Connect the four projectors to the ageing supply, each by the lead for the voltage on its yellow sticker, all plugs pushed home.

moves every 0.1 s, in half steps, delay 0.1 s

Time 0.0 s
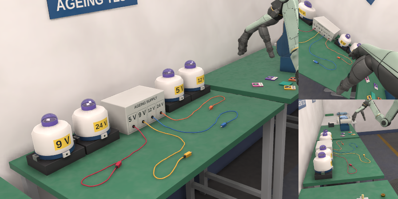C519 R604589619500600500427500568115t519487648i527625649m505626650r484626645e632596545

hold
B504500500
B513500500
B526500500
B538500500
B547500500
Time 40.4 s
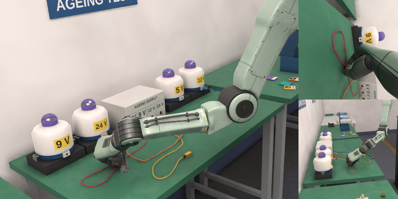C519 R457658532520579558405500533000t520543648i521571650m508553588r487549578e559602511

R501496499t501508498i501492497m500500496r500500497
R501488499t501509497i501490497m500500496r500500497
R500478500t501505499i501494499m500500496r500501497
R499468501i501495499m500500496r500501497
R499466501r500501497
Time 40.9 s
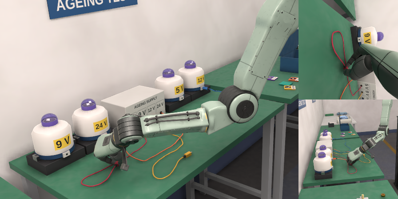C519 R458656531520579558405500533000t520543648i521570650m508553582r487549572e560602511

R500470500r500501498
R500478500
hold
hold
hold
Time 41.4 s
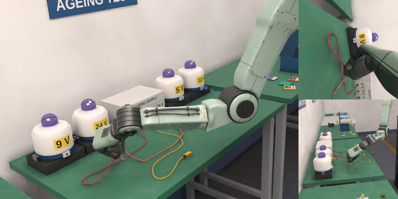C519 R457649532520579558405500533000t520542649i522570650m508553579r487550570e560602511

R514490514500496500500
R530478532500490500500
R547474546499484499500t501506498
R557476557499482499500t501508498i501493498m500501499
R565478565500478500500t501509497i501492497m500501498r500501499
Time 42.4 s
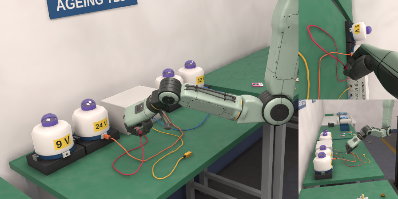C519 R482640557502580560400500504000t519543648i521570650m509554576r487551568e594612521

R563492569500480500500
R558494564501482499500
R555496561501482499500
R554498559501482499500
R552496558500484500500
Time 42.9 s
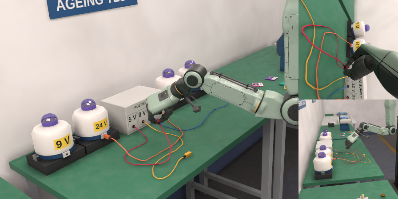C519 R499638576490580559401500484000t519543648i522570650m509554576r487551568e610611517

R552496558500484500500
R549498558501482499500
R548500559501482499500
R549502561500484497500
R551502562500484497500
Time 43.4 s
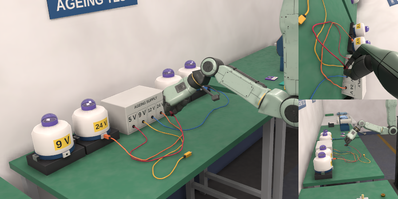C519 R513637592480580556406499467000t519543648i522570650m509554576r487551568e609611514

R551502568499482499500
R555502575499480499500
R559504582500478497500
R557508586500478497500
R554510589500478497500
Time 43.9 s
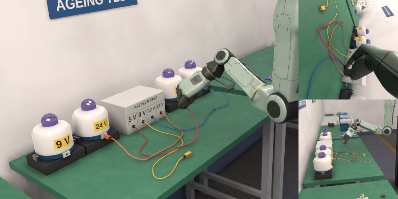C519 R528638612469580551414499449000t519543648i522570650m509554576r487551568e600612524

R550510593499476496500
R542512593497476497500
R529516591499480499500
R518518588500482497500t503511497
R499516578500482497500
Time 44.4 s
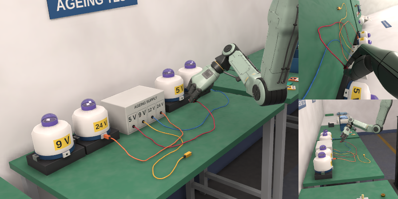C519 R540641637459581543427499431000t519543648i522570650m509554576r487551568e596607553

R486514563500486497500
R479510545500492497500
R480506525
R486502514
R493500507t501509497i501491497
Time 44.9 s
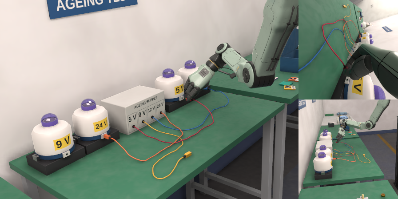C519 R536645652455581537435500424000t520543648i522570650m509554576r487551568e593598572

R496498504t500505499i500495499
Rm500500501r500500501
hold
Rm500500502r500499502
R500500500i501494498
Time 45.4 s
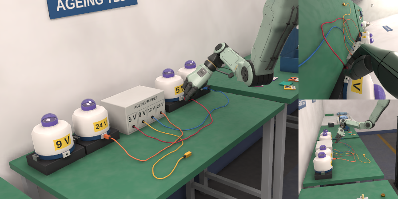C519 R535645653456581538435500424001t520543649i521571650m509554577r487551568e592597573

hold
hold
R500504508506506506500
R500508517510514510500
R500510520511518512500
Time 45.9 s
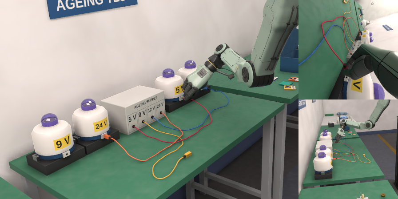C519 R535645655455579541433500426001t520542649i521571650m509554578r487550570e593597572

R500508520510518510500
R498506513508514509500t501507498i501493498
R497504506506508506500t501505498i501495498
R494500506503504503500
R491498508
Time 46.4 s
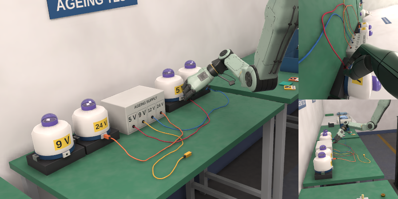C519 R535647659455573552424499435001t520543648i522571650m509554578r487550570e594600567

R490500510
R490500510t499506499i500494499
R490500510t498507498i500493498r500501499
Rt498508498i501491498m500500499
Rt497508498i502490497m500500498r500501498
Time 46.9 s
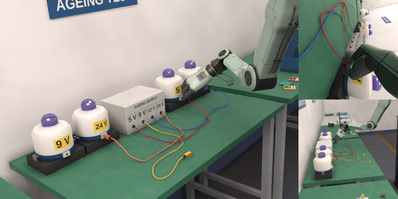C519 R533647660455573552424499435000t522543648i521571650m509554578r487551569e594600568

Rt497509497i502488496
R494498508t497511497i502487496
R498498504
R503500500
R506500497
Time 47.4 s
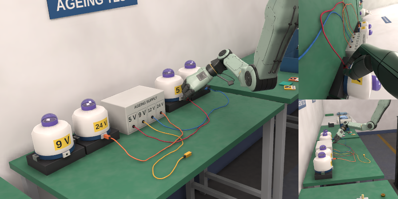C519 R534646660455572552424499435000t522543648i522570650m509554576r487552568e594600568

R506500494
R506500494t499510497i501490497
R504500496t500506498i501494498
Rt501504499i501495499r500500501
Rm500500501r500499501
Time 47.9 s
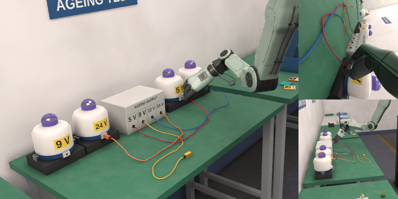C519 R535647659455572552424499435000t519543648i522571650m509554576r487552568e595601567

Rm500500502r500499502
hold
hold
R499498501493500493500
R496498501486500488500
R493498504489500491500t501506498i501494498
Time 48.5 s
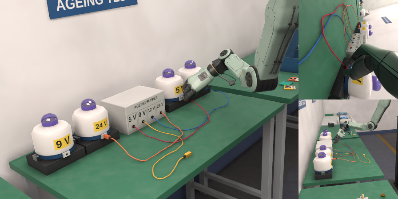C519 R535647659457574551424500435001t519542649i522571651m509554578r487551570e594600568

R491500508
R491500508i500495498
R491498508t501505499
R491498508t500506498i501494498
Rt499508498i501492498m500500499r500500499
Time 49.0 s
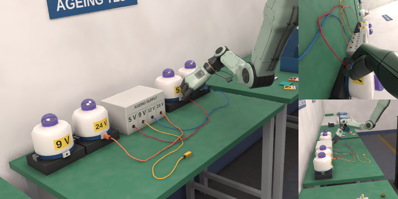C519 R533647660460579547424499435000t521543648i522570650m509554578r487551570e592598572

R497500506t499509497i501491497r500501498
Rt499510497i501490497m500500498
Rt500511497i501488496
Rt501512496i502488496
R503500500
